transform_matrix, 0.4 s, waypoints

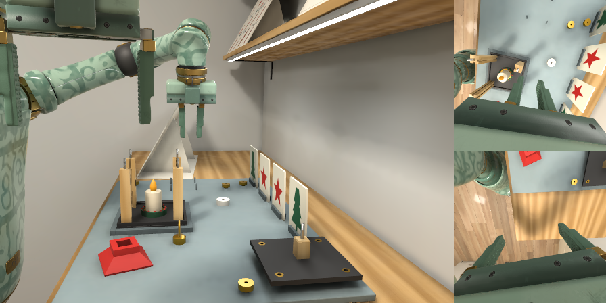R 362 -300 292, -1 1 -100, 98 18 -1, 110. L 499 170 211, 0 16 -99, 100 0 0, 27. Base. Camera 447 -678 322, 16 97 -18, 99 -16 2
right matrix: -0.177 0.984 -0.007 0.362 0.984 0.177 0.008 -0.300 0.009 -0.006 -1.000 0.292; gripper: 0.110
left matrix: 0.005 1.000 -0.002 0.499 0.987 -0.005 0.162 0.170 0.162 -0.003 -0.987 0.211; gripper: 0.027
base: 0.000 0.000 0.000

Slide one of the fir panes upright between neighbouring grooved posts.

right matrix: -0.177 0.984 -0.007 0.362 0.984 0.177 0.008 -0.301 0.010 -0.005 -1.000 0.292
left matrix: 0.004 1.000 -0.001 0.506 0.986 -0.004 0.165 0.190 0.165 -0.002 -0.986 0.208
base: 0.002 0.002 0.000
